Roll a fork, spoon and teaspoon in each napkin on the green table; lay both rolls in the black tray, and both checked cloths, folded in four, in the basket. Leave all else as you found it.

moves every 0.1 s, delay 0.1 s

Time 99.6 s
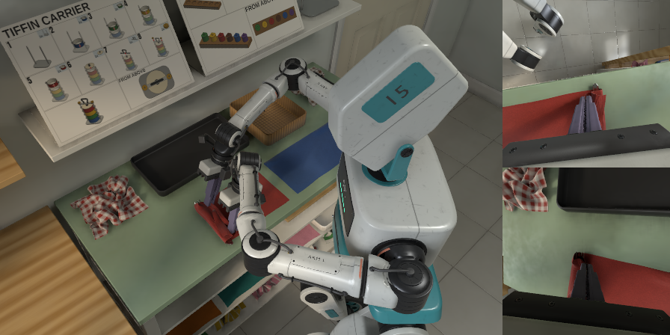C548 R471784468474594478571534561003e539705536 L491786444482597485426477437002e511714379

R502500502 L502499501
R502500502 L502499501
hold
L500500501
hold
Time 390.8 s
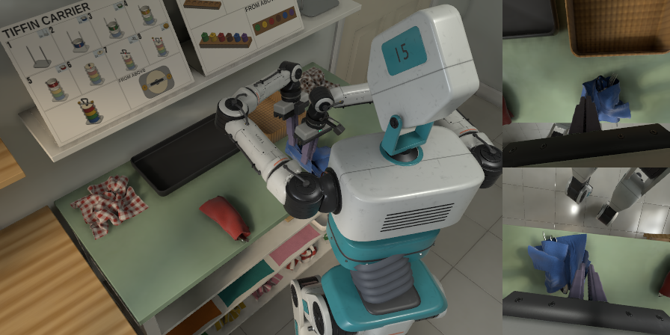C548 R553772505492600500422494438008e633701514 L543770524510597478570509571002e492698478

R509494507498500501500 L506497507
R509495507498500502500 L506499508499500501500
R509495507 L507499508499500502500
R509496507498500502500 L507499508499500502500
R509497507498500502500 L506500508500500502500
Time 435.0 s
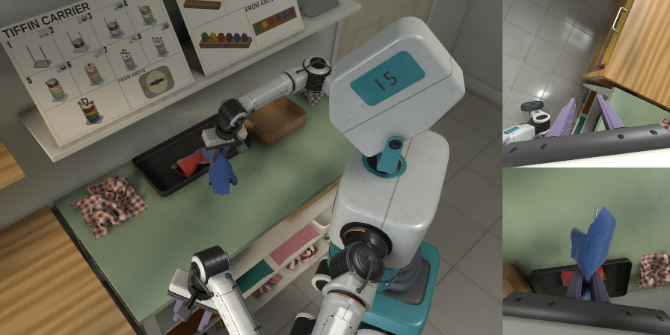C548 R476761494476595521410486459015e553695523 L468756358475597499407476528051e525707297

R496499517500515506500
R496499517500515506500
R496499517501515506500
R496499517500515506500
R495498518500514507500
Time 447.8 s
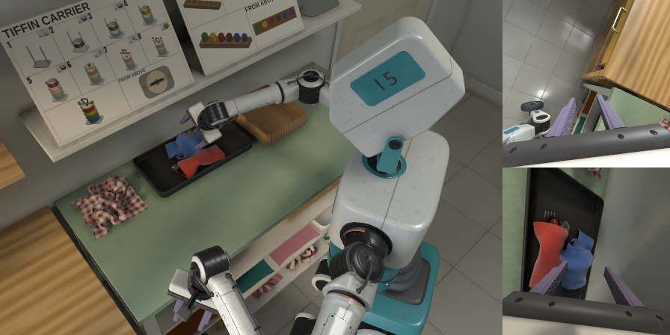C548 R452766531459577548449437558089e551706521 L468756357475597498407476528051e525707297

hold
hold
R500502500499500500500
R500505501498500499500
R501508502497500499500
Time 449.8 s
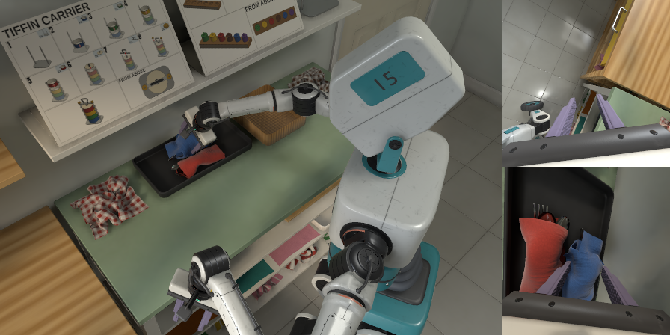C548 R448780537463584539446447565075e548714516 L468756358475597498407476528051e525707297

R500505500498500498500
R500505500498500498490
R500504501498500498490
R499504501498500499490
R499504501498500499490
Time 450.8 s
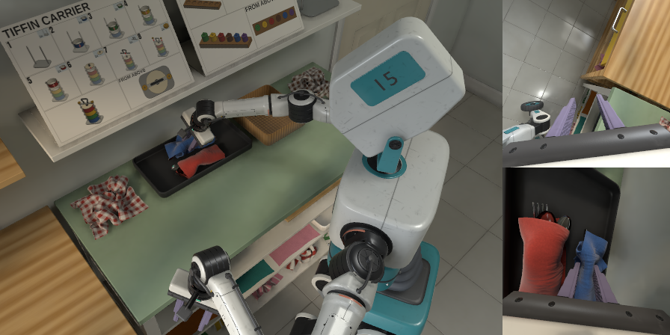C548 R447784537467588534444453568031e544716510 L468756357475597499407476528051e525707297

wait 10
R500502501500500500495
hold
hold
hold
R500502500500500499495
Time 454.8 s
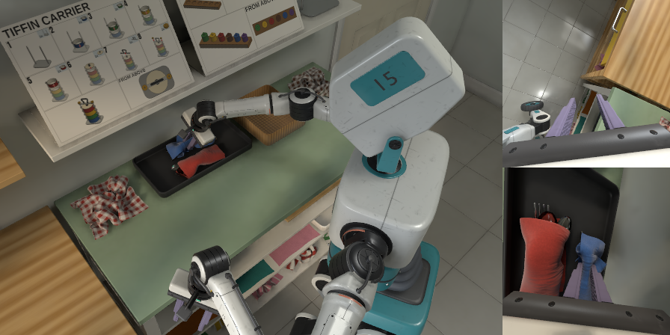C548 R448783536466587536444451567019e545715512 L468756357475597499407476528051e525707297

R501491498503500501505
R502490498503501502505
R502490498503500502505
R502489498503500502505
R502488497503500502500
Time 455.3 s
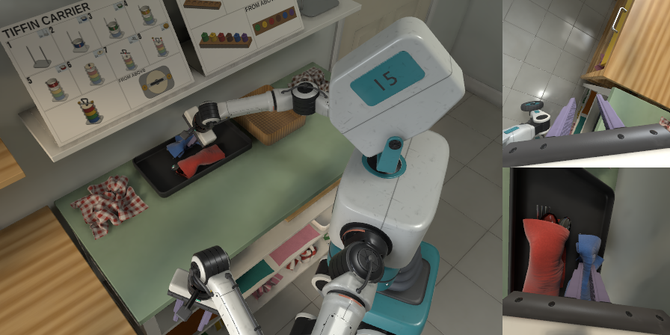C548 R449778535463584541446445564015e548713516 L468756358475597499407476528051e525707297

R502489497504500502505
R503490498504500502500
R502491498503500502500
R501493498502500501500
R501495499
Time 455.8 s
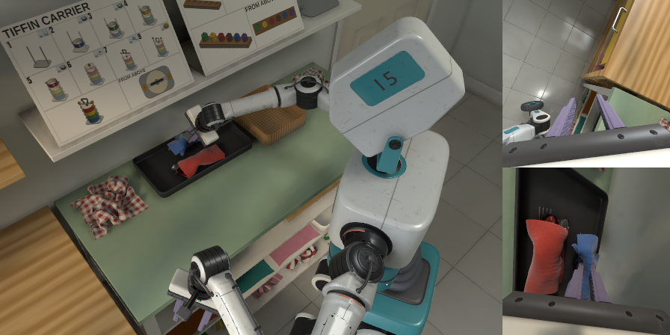C548 R450772534460579546448439560014e550710519 L468756358475597499407476528051e525707297

hold
hold
hold
hold
R500500500
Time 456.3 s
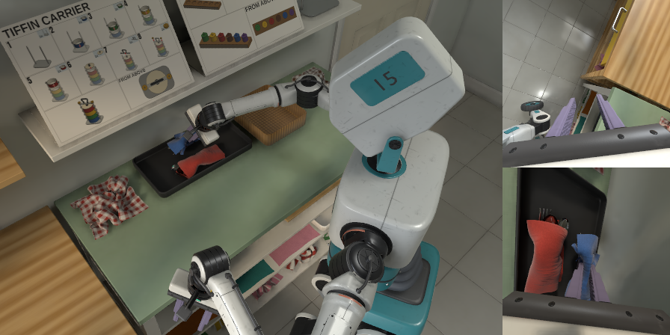C548 R450771534460579546448439560014e550709520 L468756358475597498407476528051e525707297

hold
hold
R499500502500500502500
R497500504500500503500
R495501508499500505500
R493500509498500507500
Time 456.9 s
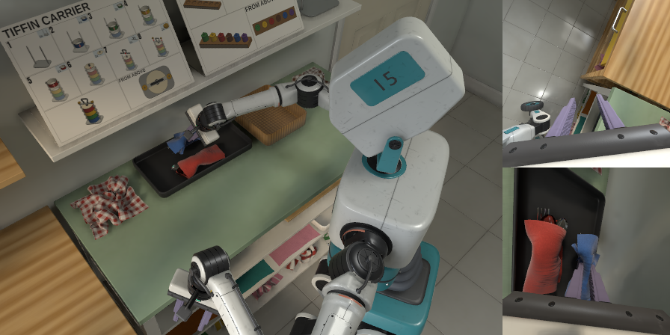C548 R449771535458578546450438560014e550710520 L468756358475597498407476528051e525707297

R493501510497500507500
R494502510497500507500
R495503508498500506500
R496505507498500506505
R496506505497500505500
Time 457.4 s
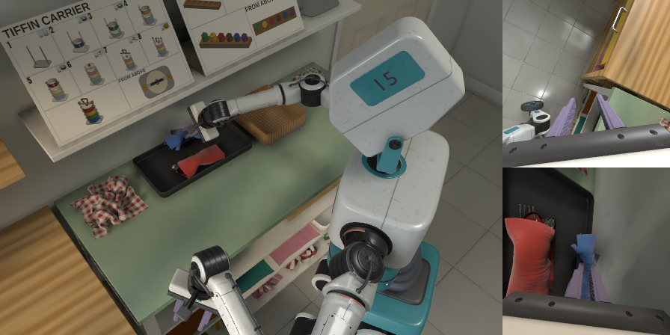C548 R446773540449575543458435563014e554712525 L468756358475597499407476528051e525707297

R496506505497500505500
R497506504497500504500
R499508503497500503500
R500508501497500502505
R501507499497499501500
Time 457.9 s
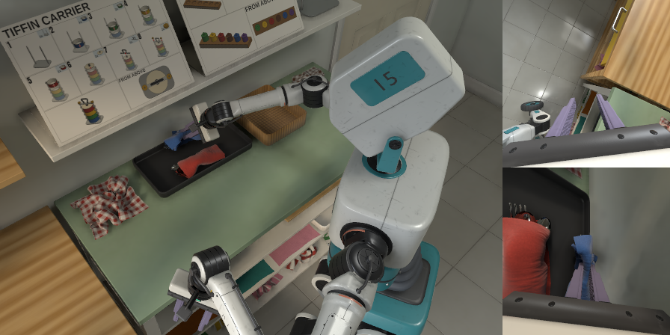C548 R445776542443573539463436567014e556715527 L468756357475597499407476528051e525707297

R502507497497499500500
R502507497497499499500
R502507497497499499505
R503507497497499498500
R503506496497499498505
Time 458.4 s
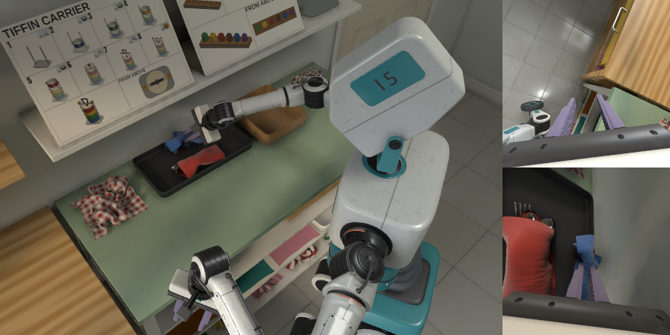C548 R445780541443575534462439570013e557717528 L468756357475597499407476528051e525707297

R503506496497499498500
R503507496497499498500
R503507497497499497500
R503507497
R503507497498500498500
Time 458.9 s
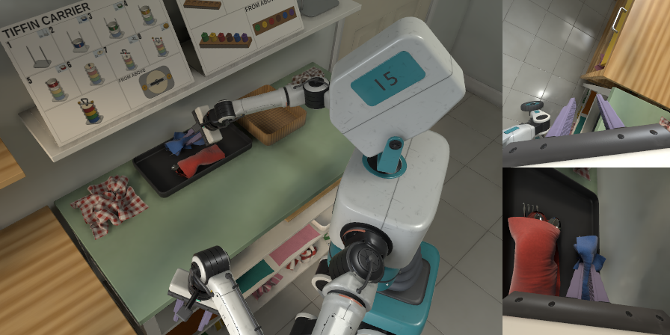C548 R447782540444578529459444572013e558717528 L468756357475597499407476528051e525707297

R503508498498500498500
R503508498
hold
hold
hold
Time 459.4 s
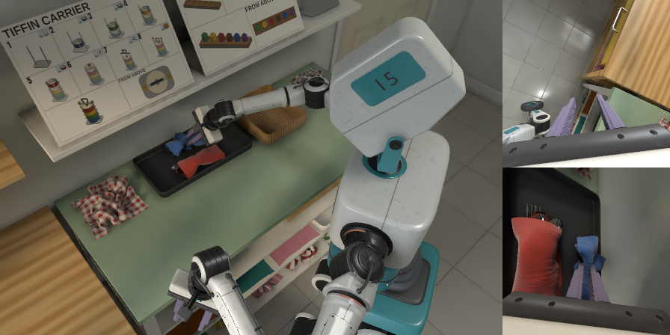C548 R447782539445578529459444572013e558717528 L468756357475597499407476528051e525707297

hold
R502508499498500498510
R501507500498500498509
hold
R500503502499500499506
R499499502
R499499503500500499512
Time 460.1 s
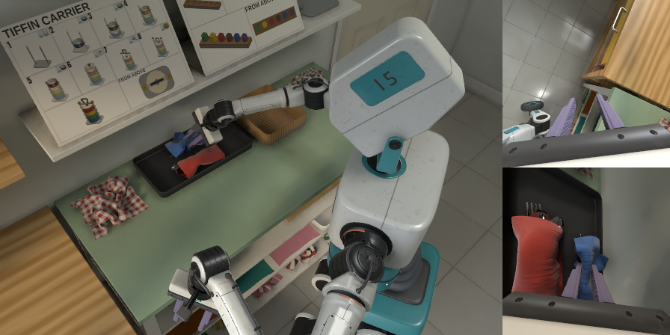C548 R447783539446579527458446573022e558718528 L468756357475597499407476528051e525707297

R499498502
R499497502500500500511
R501495501
R503493500
R504492499
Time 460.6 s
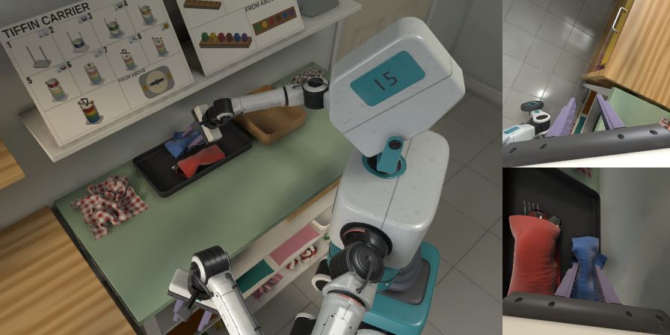C548 R447782540446580527457446573037e557717528 L468756357475597499407476528051e525707297

R505491498
R506491497
R507490496500500500503
R509486496
R511483495
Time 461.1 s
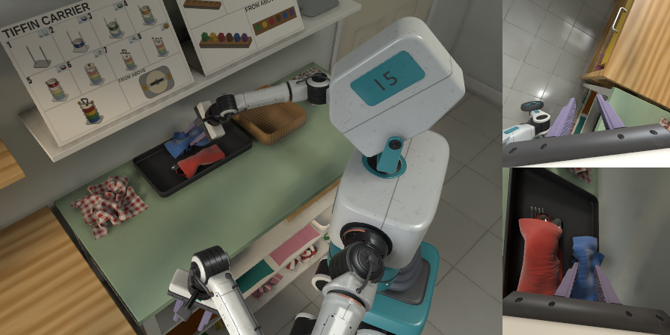C548 R450777539446580527458446573037e560715531 L468756358475597499407476528051e525707297

R513481493
R514480492500500499500
R514481489501498497500
R514484484503495495500
R514486479505493492500
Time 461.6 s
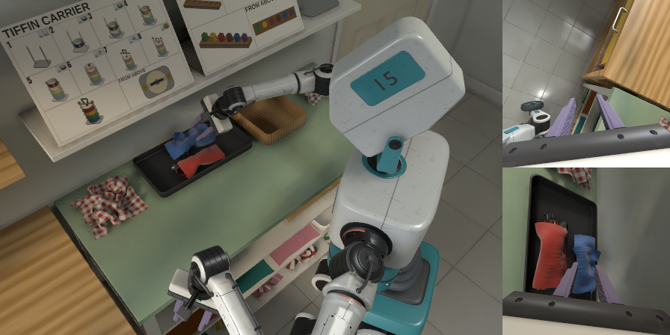C548 R457767534447580527456446572040e565709536 L468756358475597499407476528051e525707297

R514489475506491489500e492482493
R514490472506489488500e488482490
R514490473507489488500
R514491474507490488500
R513491475506490488500
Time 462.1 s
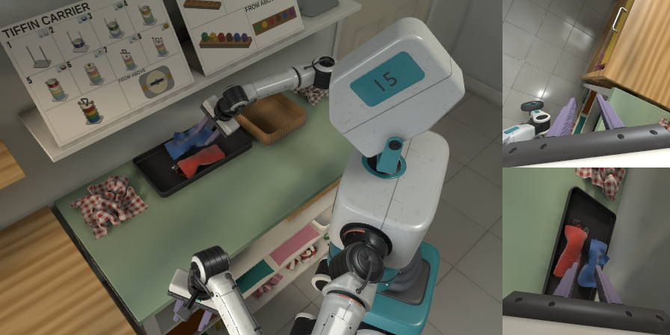C548 R465760521458586528435449556040e562701533 L468756357475597498407476528051e525707297

R510492480504492491500
R507494487503495494500
R504498494
hold
hold
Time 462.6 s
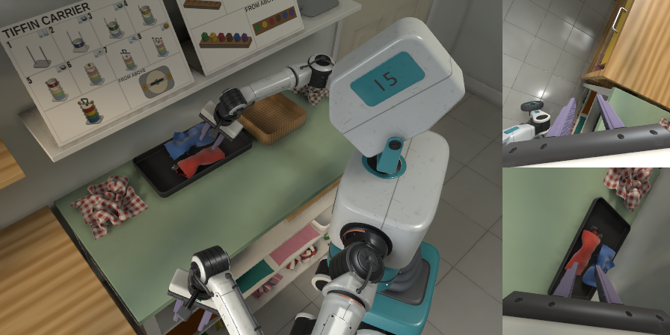C548 R470757512466589530422456543040e558697528 L468756357475597498407476528051e525707297

R497502505500502501506
R494503510500504502521
R491505517501506504500
R488507524501509506537
R487508527501510507500
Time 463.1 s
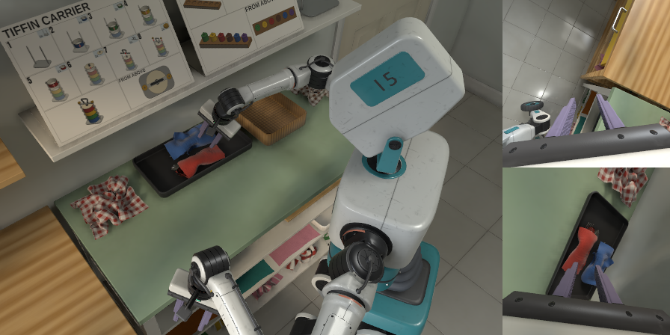C548 R467758516465588533426453548051e558698528 L468756357475597499407476528051e525707297

R487508528502510507521
R486508527502510507500
R487508526501510506507
R489509523501508505500
R491509519501505504500
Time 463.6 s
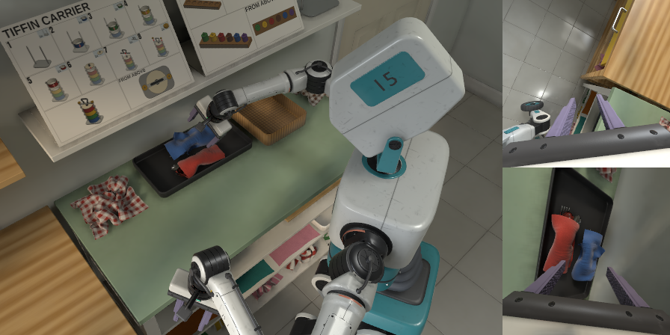C548 R460762531463583542442444559100e556702528 L468756357475597499407476528051e525707297

R493510515
R494511511
R495511510
R495511509
R495511509
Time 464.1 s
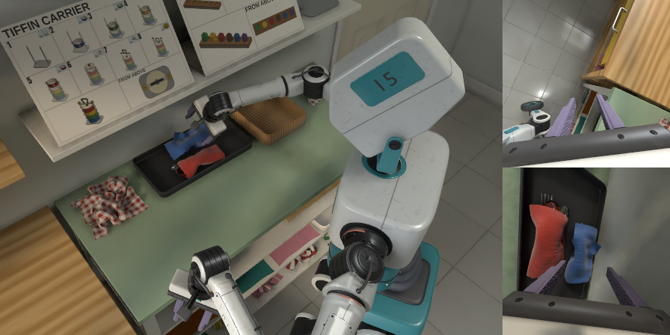C548 R456768539462581544447442561100e555706526 L468756357475597499407476528051e525707297

R495510508
R496509506
R497508504499500500500
R498508503499500499500
R497508503
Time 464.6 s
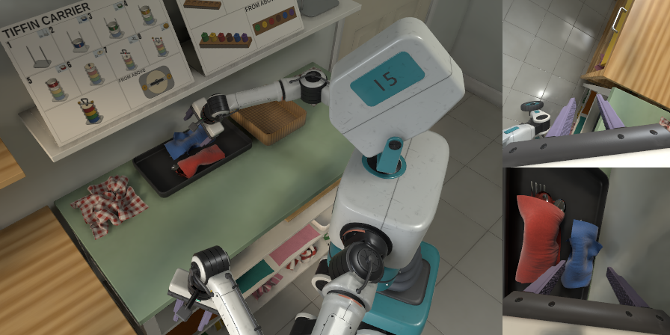C548 R454774543462581544447442562100e554709525 L468756357475597499407476528051e525707297

R497508503
R498507503499500499500
R498507502
R497507502
R498506502
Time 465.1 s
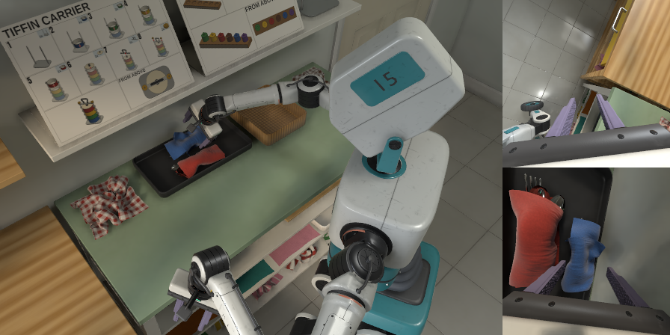C548 R453778545463583542446444563100e552711522 L468756358475597498407476528051e525707297

R499504502
R500501501499500500500
R500501501
hold
hold
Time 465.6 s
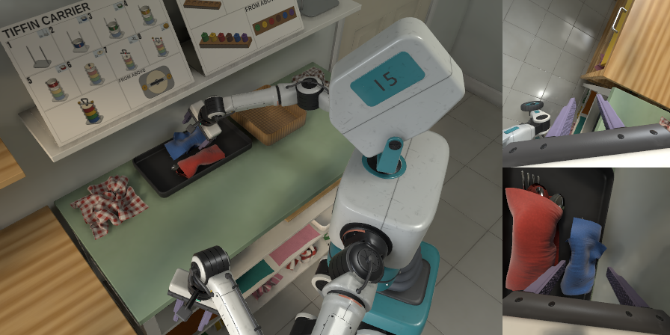C548 R452779545463583542446445563100e551712521 L468756358475597499407476528051e525707297

R500499500
R500498500501500500495
R500495500
R501494499500500500490
R500495500
R498498502500500500483
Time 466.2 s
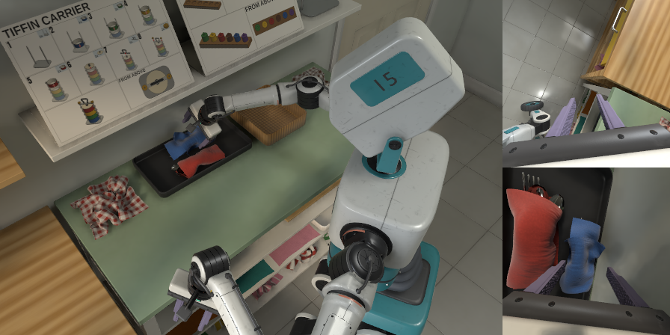C548 R452778545463583542446444563100e551712522 L468756357475597499407476528051e525707297

R497500503
R497501503
R497503502
R498505502500500500496
R499505501
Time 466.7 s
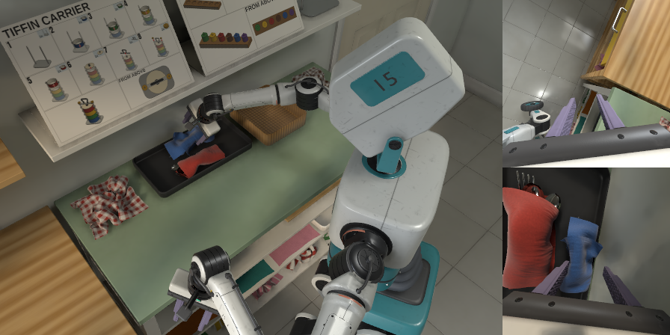C548 R451778547463583542446444563083e550712520 L468756357475597499407476528051e525707297

R499505502
R499505501
R499505501500500500489
R499505501
R499505501499500500489
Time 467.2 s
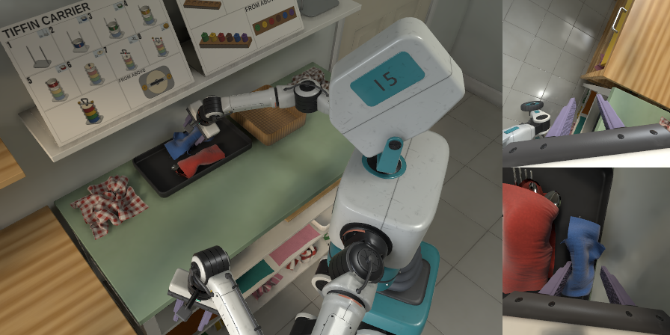C548 R450781547463583542446444563068e549714519 L468756357475597499407476528051e525707297

R498504501
R498503502500500499489
R499504502500500499500
R499504503499501500490
R498504503
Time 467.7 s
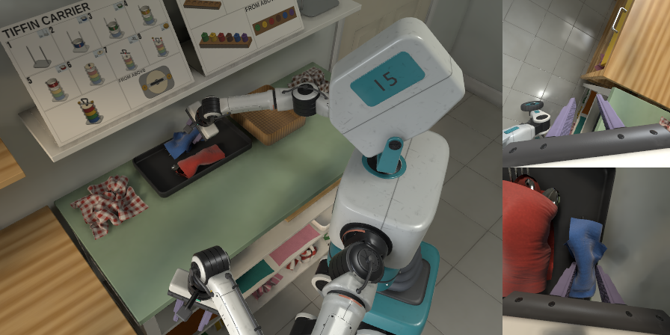C548 R450783548464584541445446563046e548715516 L468756357475597499407476528051e525707297

R498503502500500500490
R498503502501500500490
R498502501501500500503
R499501501
hold
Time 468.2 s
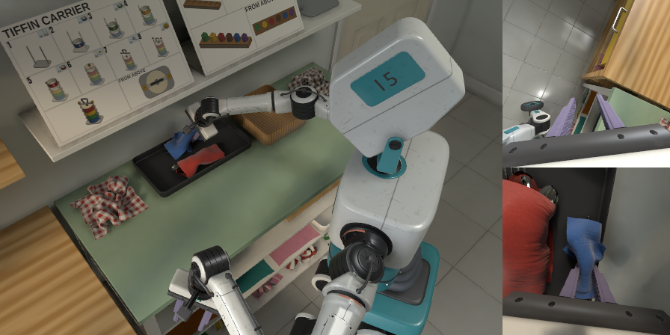C548 R449784549465584541445446564027e547716514 L468756357475597499407476528051e525707297

hold
R500501500
hold
hold
hold
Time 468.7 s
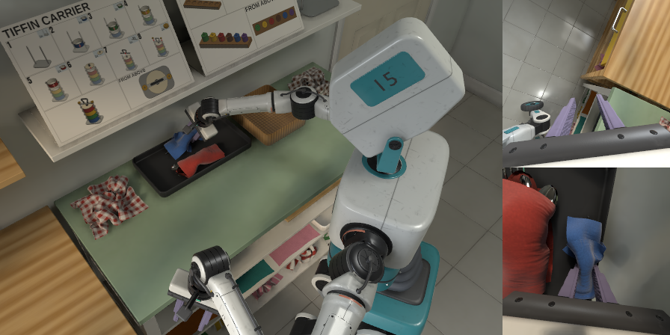C548 R449784549465584542445445564030e547716514 L468756357475597499407476528051e525707297

hold
R500501500499500500496
R500500500
R500500500500500500500
hold
R500500501500500500496
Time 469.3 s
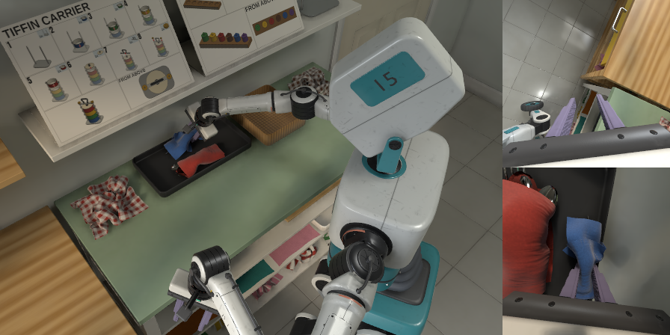C548 R449784549465584541445446564026e547716514 L468756357475597499407476528051e525707297

hold
R499500501500500500496
hold
R500500500500500500496
R500500500
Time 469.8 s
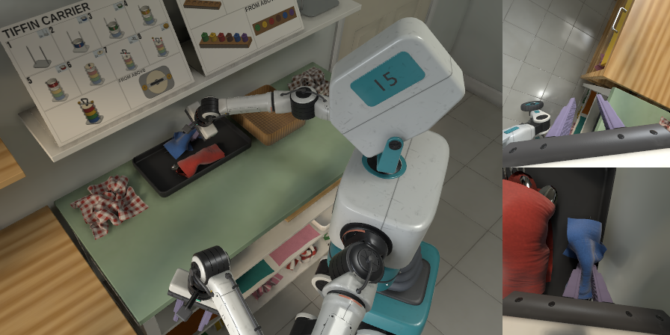C548 R449784549465584541445446564020e547716514 L468756357475597499407476528051e525707297

hold
hold
R500501500500500500496
hold
hold
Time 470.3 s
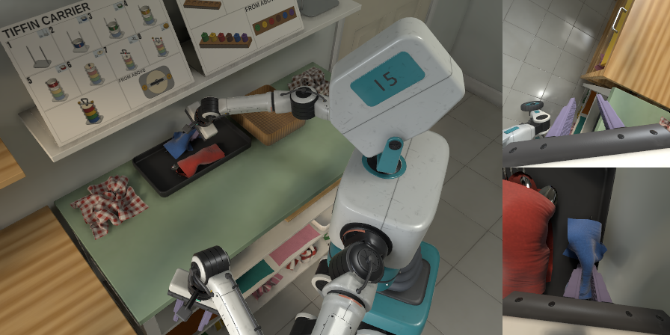C548 R449784549465584541445446564019e547716514 L468756357475597499407476528051e525707297

hold
hold
R500501501
hold
hold
hold
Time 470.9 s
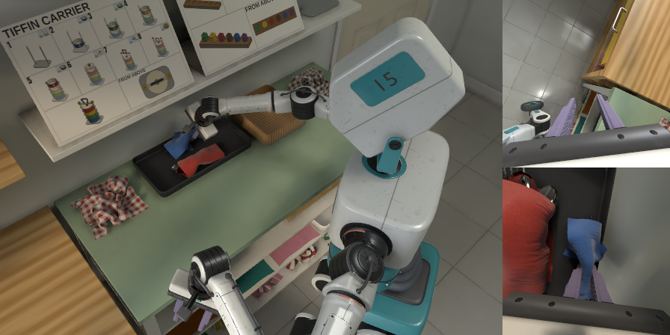C548 R449784549465584541445446564019e547716514 L468756357475597499407476528051e525707297

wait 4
R500499500501500500500
R500498500501500501500
R501495499502500502505
R501493498502500502500
R501492498502500502500
R502492498502500502500
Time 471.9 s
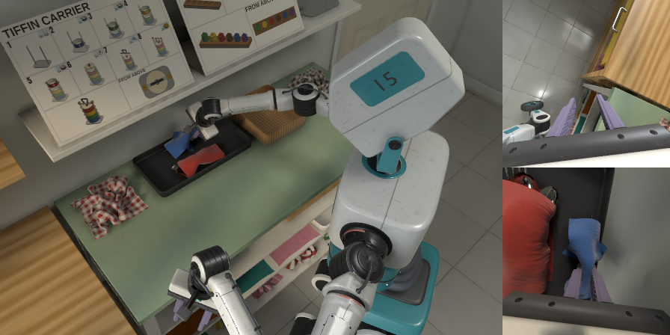C548 R449783549463582543447443563018e549715517 L468756358475597499407476528051e525707297

R503491498503500502500
R503489496503500502500
R503487495502500502500
R504486495502500502505
R505486496502500502500
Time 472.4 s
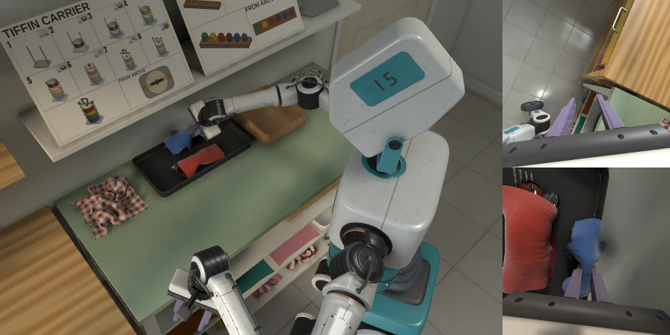C548 R451777547460579546448439560017e552712522 L468756358475597499407476528051e525707297

R505485494
R505485494502500501500
R504486494502500502500
R505486495502500502500
R504487495
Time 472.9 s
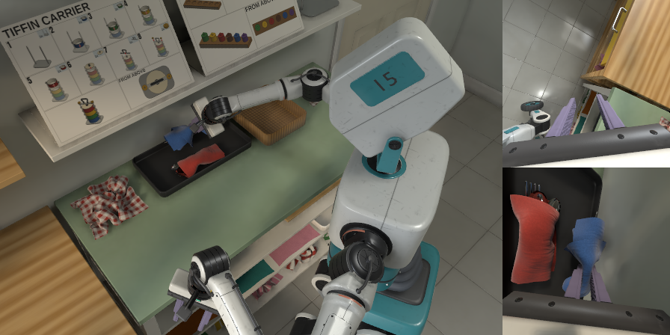C548 R453769544457576549451435558017e555707526 L468756357475597499407476528051e525707297

R503489496501500501500
R502492498
R501497499501500500500
hold
hold
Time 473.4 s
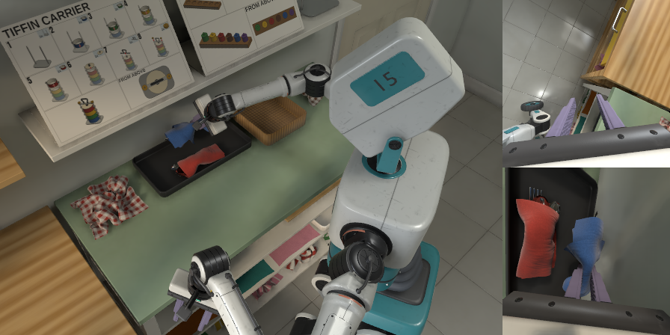C548 R455765542456575550451433557016e556705528 L468756358475597498407476528051e525707297

hold
hold
R500499500
hold
hold
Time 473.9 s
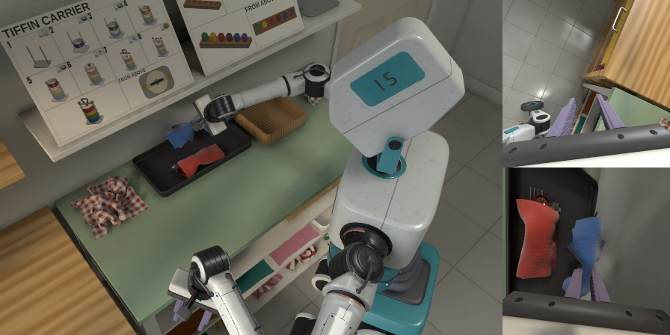C548 R455765542457575551451433556016e556705528 L468756358475597498407476528051e525707297

hold
hold
R501500500500500500505
hold
R500499500
